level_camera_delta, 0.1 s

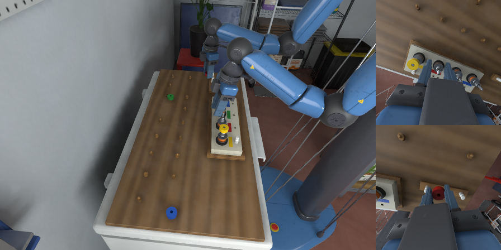R 114 561 965, 0 100 0, -31 0 95, 31. L 117 503 618, -19 98 -2, -12 0 99, 33. Base. Camera 654, 2 69 73, 100 -2 0

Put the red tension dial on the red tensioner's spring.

R503487465500481499493 L478504452500493497511 B500500500
